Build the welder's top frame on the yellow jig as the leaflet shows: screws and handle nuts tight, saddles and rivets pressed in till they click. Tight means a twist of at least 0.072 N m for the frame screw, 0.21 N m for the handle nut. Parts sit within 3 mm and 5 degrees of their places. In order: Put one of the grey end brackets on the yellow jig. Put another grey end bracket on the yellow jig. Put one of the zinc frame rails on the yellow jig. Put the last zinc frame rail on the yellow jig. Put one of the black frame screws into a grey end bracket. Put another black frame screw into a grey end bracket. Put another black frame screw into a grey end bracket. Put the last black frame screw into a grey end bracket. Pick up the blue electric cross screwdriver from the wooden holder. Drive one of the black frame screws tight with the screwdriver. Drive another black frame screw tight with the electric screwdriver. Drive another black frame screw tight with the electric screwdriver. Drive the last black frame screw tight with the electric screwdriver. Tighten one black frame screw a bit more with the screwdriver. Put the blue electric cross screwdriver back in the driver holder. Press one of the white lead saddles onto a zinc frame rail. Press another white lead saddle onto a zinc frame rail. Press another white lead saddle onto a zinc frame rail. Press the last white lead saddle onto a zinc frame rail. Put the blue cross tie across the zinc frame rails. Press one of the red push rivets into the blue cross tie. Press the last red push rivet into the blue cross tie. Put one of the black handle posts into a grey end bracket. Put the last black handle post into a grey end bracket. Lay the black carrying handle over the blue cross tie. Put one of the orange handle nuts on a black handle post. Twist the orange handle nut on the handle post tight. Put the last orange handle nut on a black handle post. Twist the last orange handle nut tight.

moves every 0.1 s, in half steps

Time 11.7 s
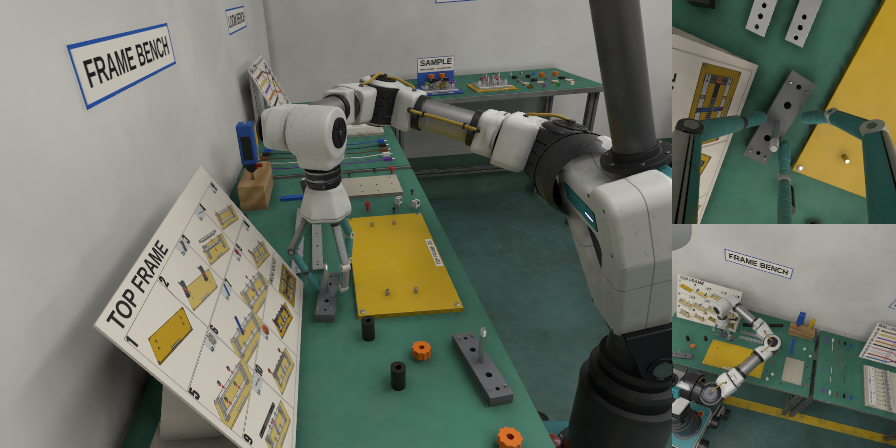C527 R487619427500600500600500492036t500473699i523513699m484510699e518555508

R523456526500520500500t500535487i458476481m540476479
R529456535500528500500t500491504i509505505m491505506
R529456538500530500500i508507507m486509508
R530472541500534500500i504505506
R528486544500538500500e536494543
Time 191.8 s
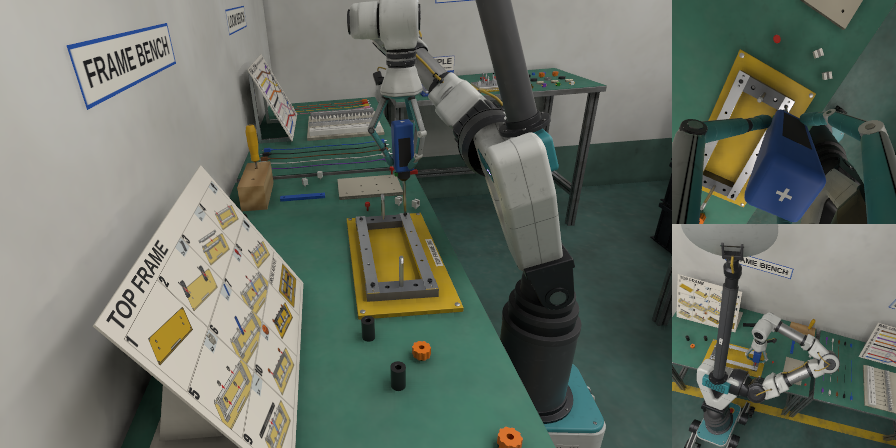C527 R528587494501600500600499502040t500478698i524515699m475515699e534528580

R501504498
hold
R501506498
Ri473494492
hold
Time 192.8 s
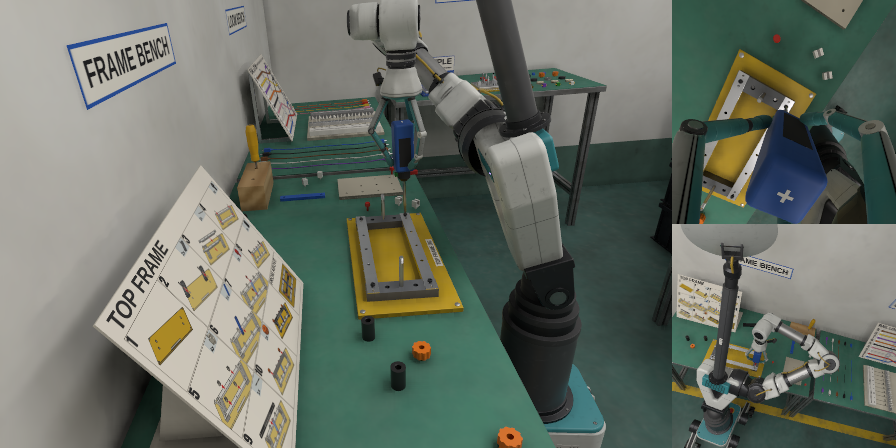C527 R528587494501600500600499502040t500478698i524515699m475516699e534529580

hold
R501506498
hold
hold
hold
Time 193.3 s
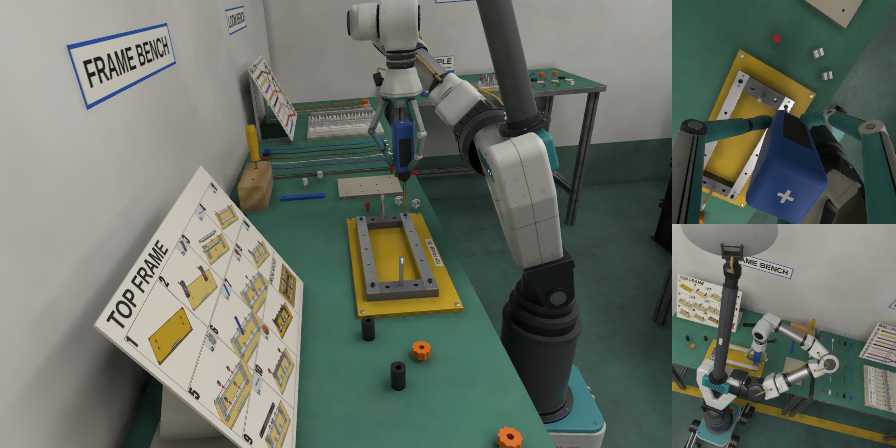C527 R528587494501600500600499502040t500478697i524515699m475516699e534529580

R501506498t499505499
hold
hold
hold
hold
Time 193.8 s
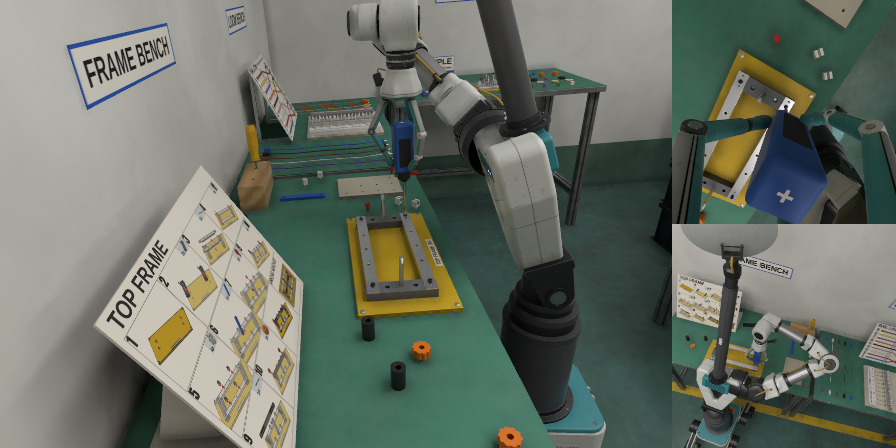C527 R528588494501600500600499502040t500478698i524515699m475516699e534529580

R501506498
hold
R502508497
hold
hold
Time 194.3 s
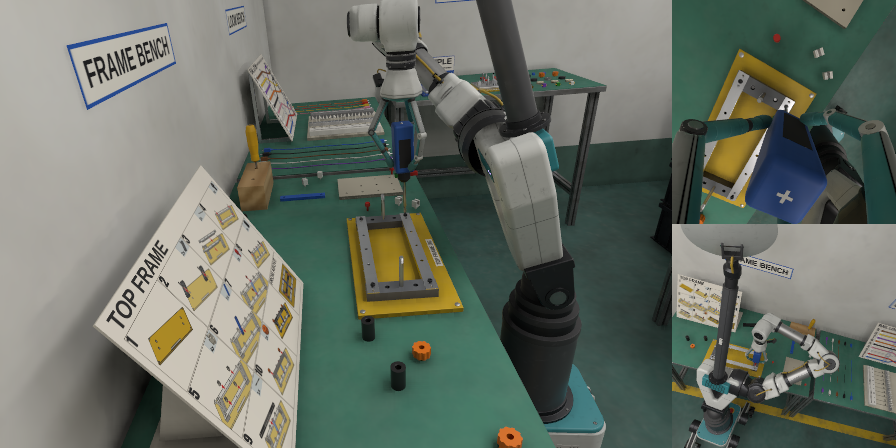C527 R528588494501600500600499502040t500478698i524515699m475516699e534529580

hold
hold
hold
R501506498t499505499
Rt499505499
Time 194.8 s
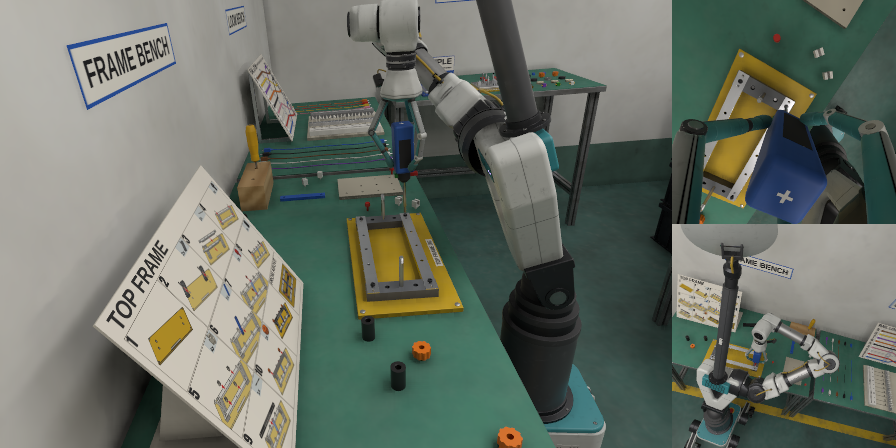C527 R528588494501600500600499502040t500478698i524515699m475516699e534529580

Rt499505499
R503506500t499505499
Rt499505499
Rt499505499m528493492
R501506498t499505499i474494493
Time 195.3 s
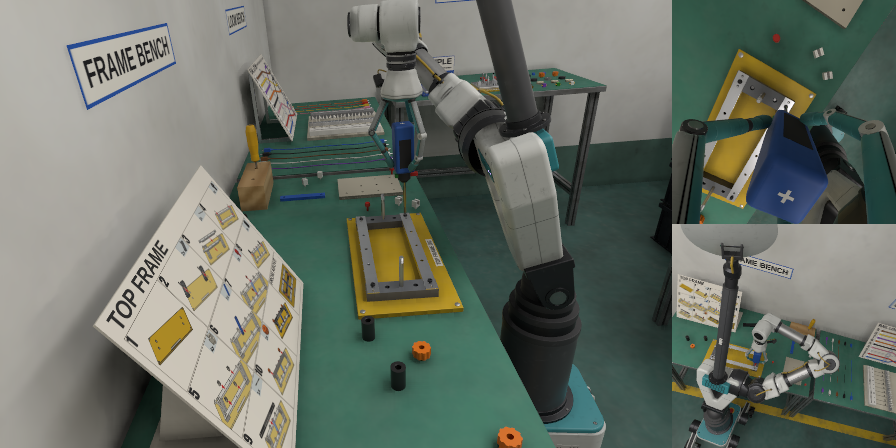C527 R528588494501600500600499502040t500478698i524515699m475516699e534529580

Rt499505499
Rt499505499
R501506498t499505499
Rt499505499
R501506498t499505499
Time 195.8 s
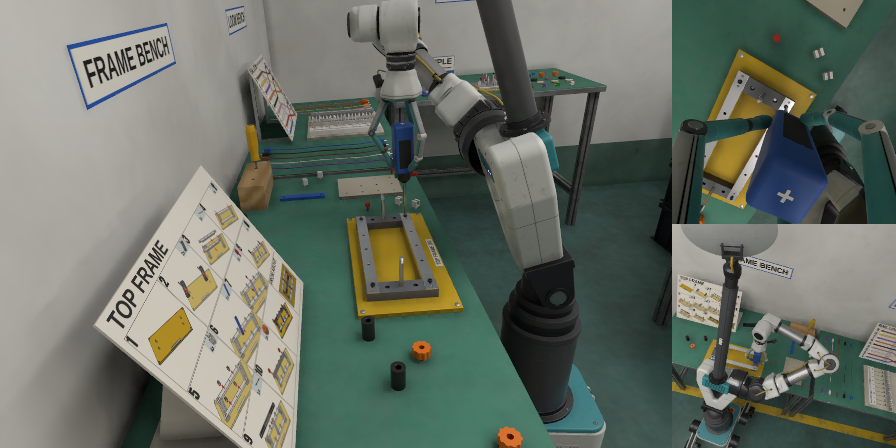C527 R528588494501600500600499502040t500478698i524515699m475516699e534529580

Rt499505499
R501506498t499505499
Rt499505499
Rt499505499i472496493m527491492
R502506497i470498492m527486491
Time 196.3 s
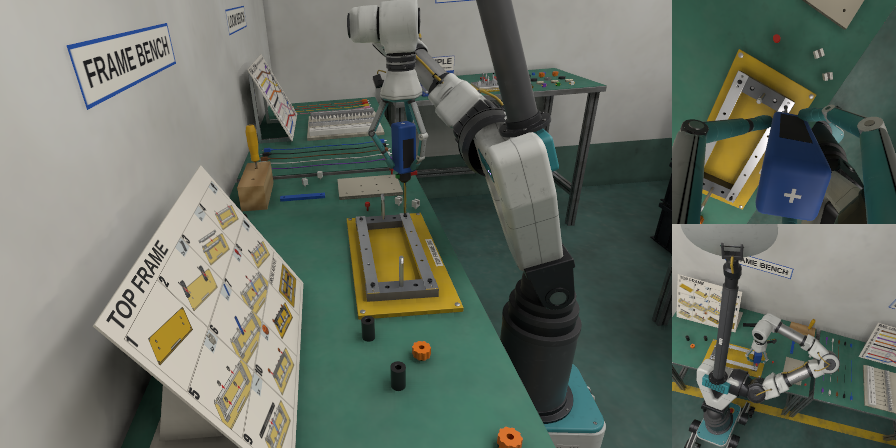C527 R528589494501600500600499503041t500479698i528510699m480523698e534529581

R502506497i468501492m524481491
Ri467503492m521478492
Rt500505498m519477492
R500506497m520481493
Rt500507498i474498493m527489492
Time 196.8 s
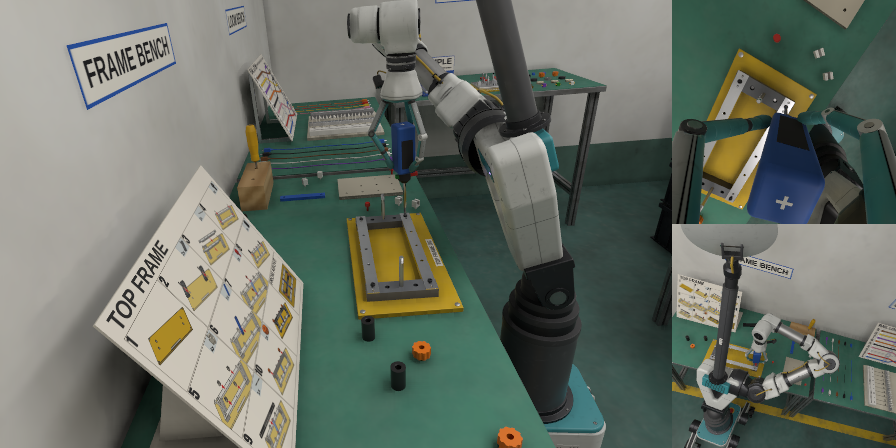C527 R528589494501600500600499503040t500478697i522513698m473516698e534529580

Rm525486492
Ri476496493m529491492
Ri477495494
Ri476496494
Ri473500493m527483491
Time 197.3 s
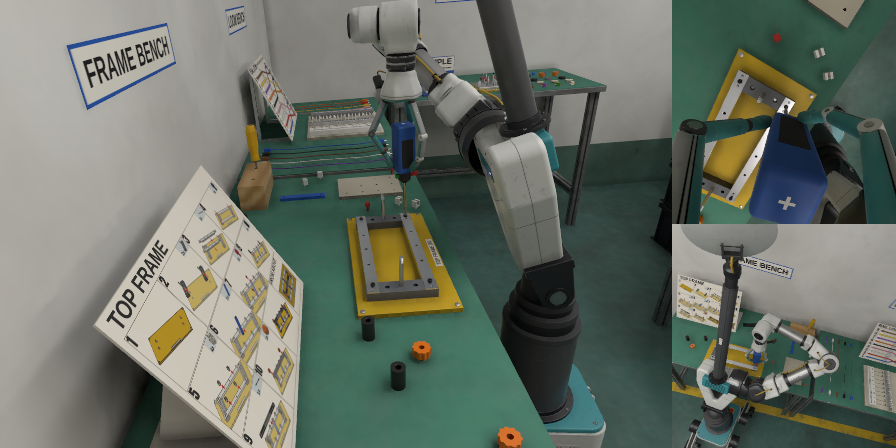C527 R528589494501600500600499503040t500478697i524512698m475517698e534529580

Ri472501493m523484493
Ri474498493m526487492
hold
hold
Ri472502493m523482492
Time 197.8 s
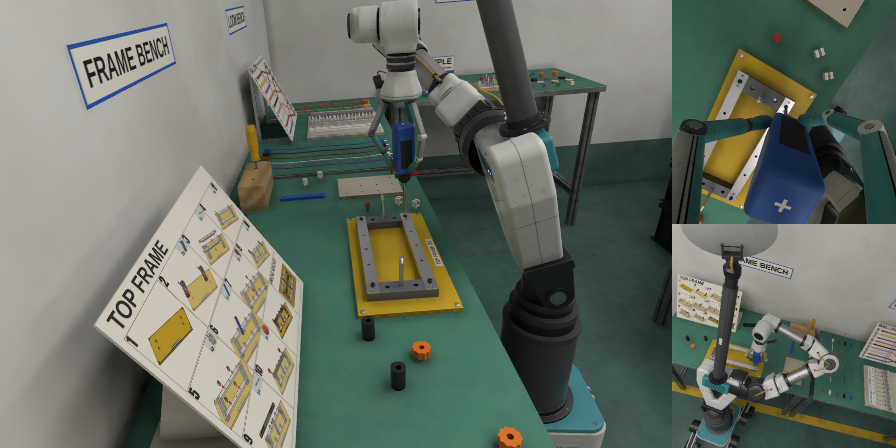C527 R528589494501600500600499503040t500478697i522513698m473515698e534529580

Rt499507498i476498494m527488492
Rt499507498
Rt499507498
Rt499507498i474502494m527481491
Rt499507498i475499494m526486492
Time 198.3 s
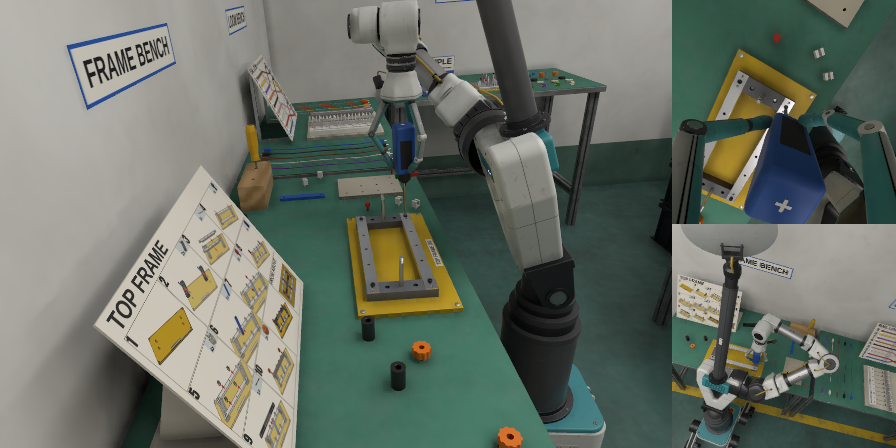C527 R528589494501600500600499502040t500478697i522514698m473515698e534529581

Rt499507498i476497494m527488492
Rt499506498
Ri475500494m526484492
Rt499506499m525484493
Rt499507499i477498494m527488492
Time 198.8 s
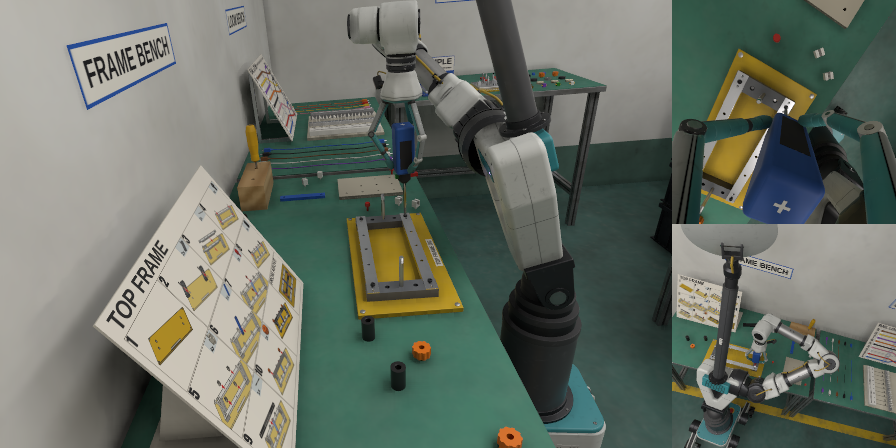C527 R528589494501600500600499502040t500478697i521514698m472514698e534529581

Rt499506499m528490492
Rt499507498m528487491
Rt499507498i474502494m527480490
Rt499507498i476499494m526487492
Rt499506498i477497494m528490492
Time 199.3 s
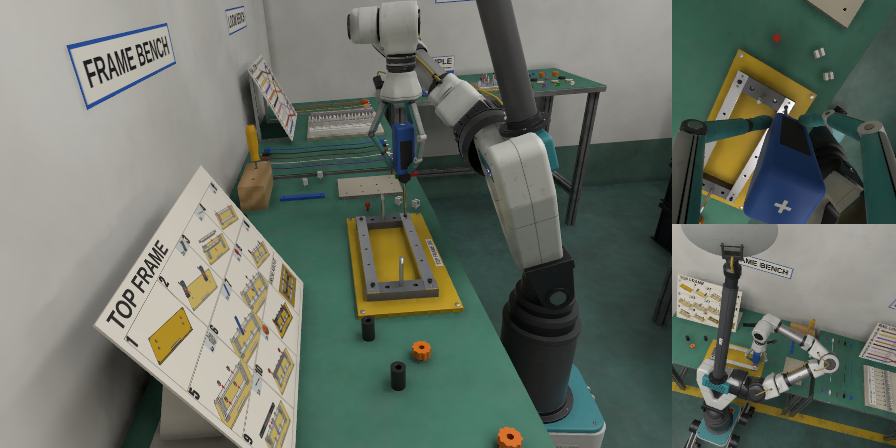C527 R528589494501600500600499502039t500478697i522513698m473515698e534529581

Rt499506498
Rt499506499i476500494m527485492
Rt499506499m524484493
Rt499506499i476498494m526487493
Rt499506498m528489492
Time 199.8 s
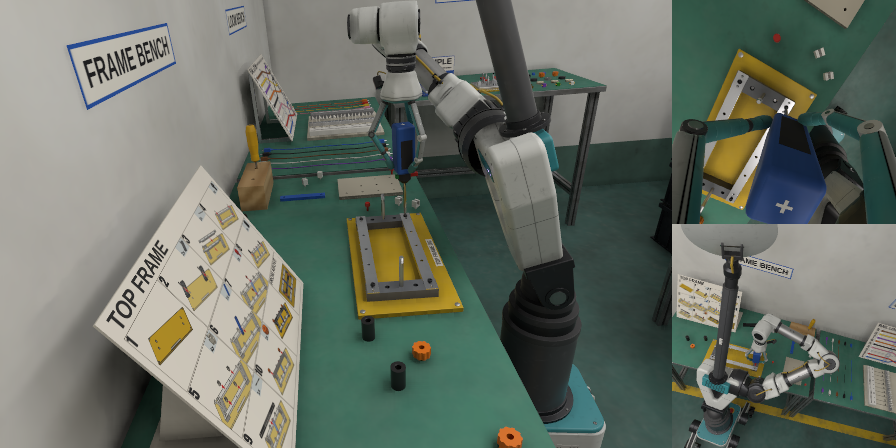C527 R528589494501600500600499503039t500478697i523512698m474517698e534529581

Rt499506498m528487491
Rt499506498i474502494m526481490
Rt499506498i476499494m526487492
Rt499506499i477497494m527490492
Rt499506499m528491492
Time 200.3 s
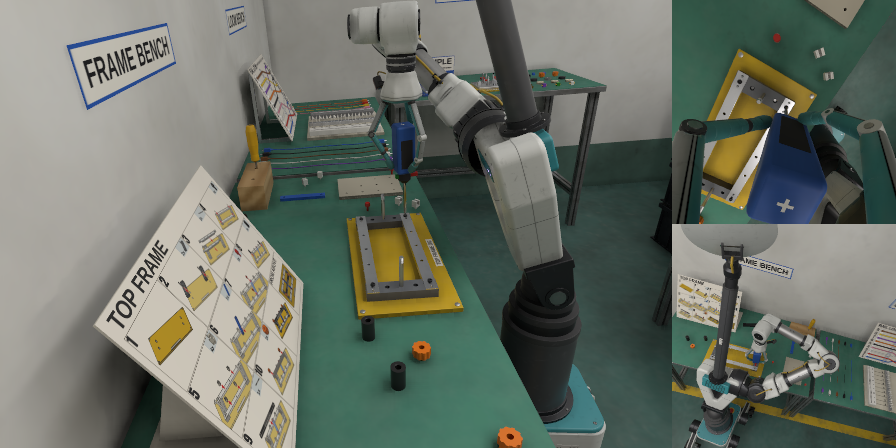C527 R528589494501600500600499503039t500478697i523512698m474516698e534529581

Rt499506499i476499494m527487492
Rt499506499i473503494m524481492
Rt499506498i475499493m525488492
Rt499506498i477497493m527490492
Rt499506498
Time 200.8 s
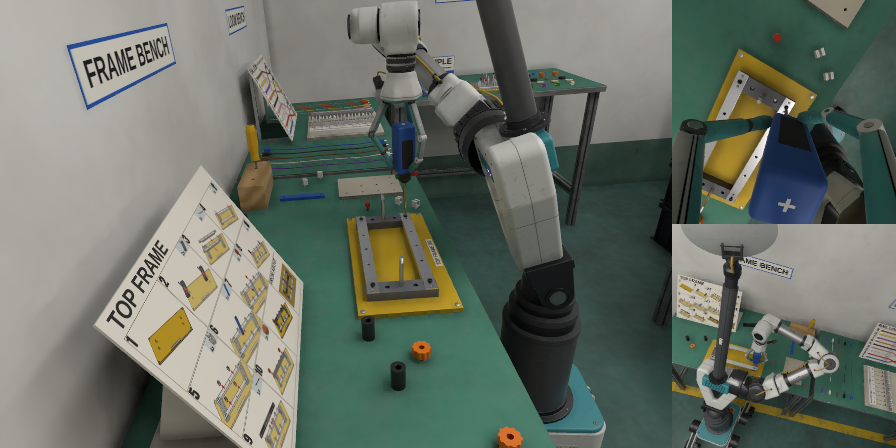C527 R527589494501600500600499503039t500479697i525510698m476518698e534529581

Rt499506498i475500493m527485491
Rt499505499m525486493
Rt499506499i476498494m526489492
Rt499506499i477497494m527490492
R501496498t499506499i476498494
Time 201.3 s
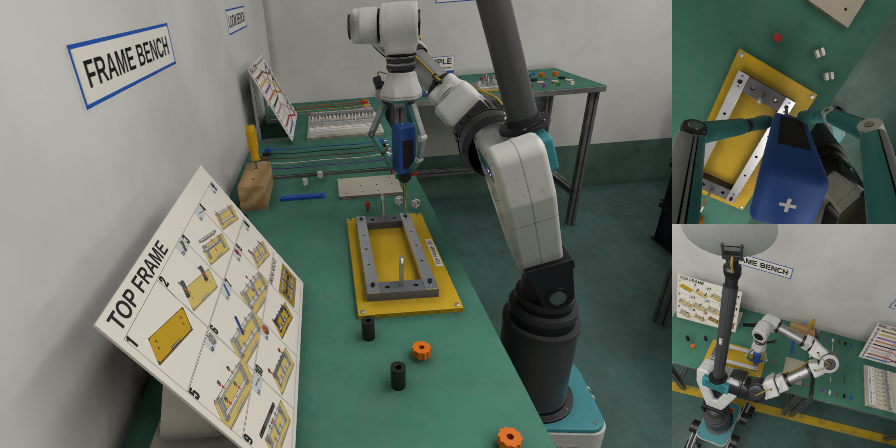C527 R527589494501600500600499503039t500478697i525510698m476518698e534530581

R501492498t499506499i474502494m527483491
R501488498t499506498i475499494m526488492
R502480494t499506498i476497494
R500472483t499505498i477493493m528493492
R496468468t499505499m529493492e491476479
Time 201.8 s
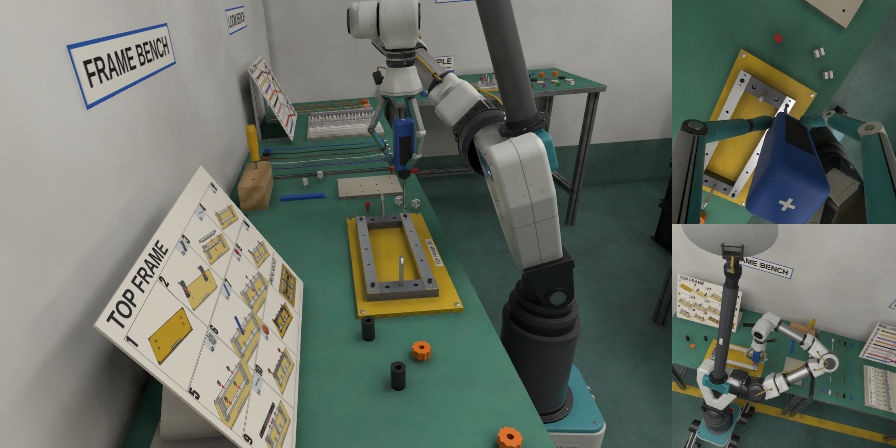C527 R527586493500600500600500502039t500479697i522515699m473512698e534528579

R487466446t499505499m530494492
R481468430t499505499
R476476417t499505499
R475486414t499504499i476494493m529493492e457464430
R478490411t499504499m529494492
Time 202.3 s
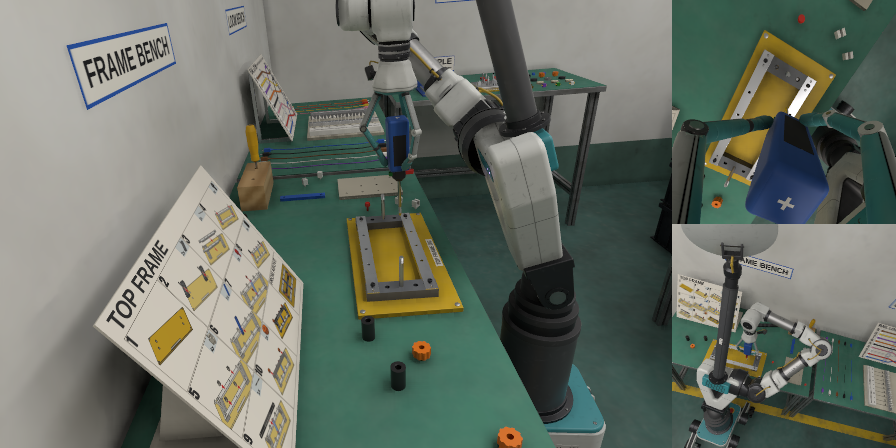C527 R522581477501600500600499502039t500479697i522515699m473514698e525519565

R483492410499500502500t499504499
R493496409t499504499i475494493e445490422
R502498408t499504499m530494492
R510498407t499504499
R513496406t499504498i475493492
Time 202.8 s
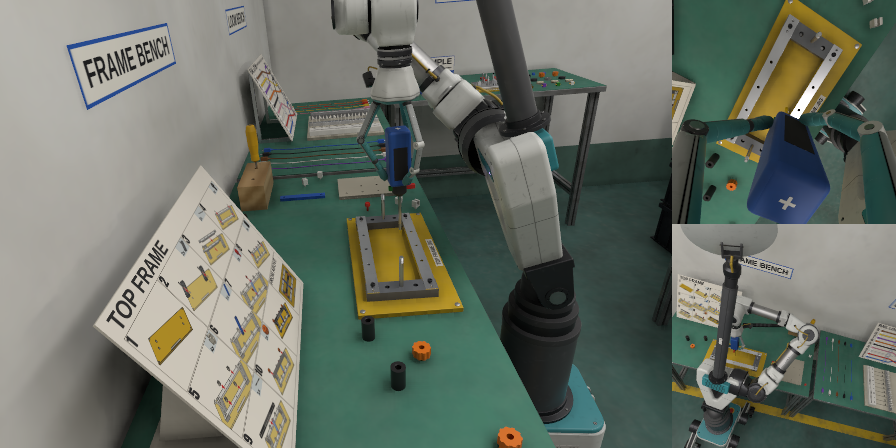C527 R520581457500600500600500502039t500479697i523515699m474514699e515513546

R519496408t499503499i474493492m530494491
R522498410t499503499
R528500412t499503499m529494491
R535500417t499503499
R536500422t499503499m530494491e477504422
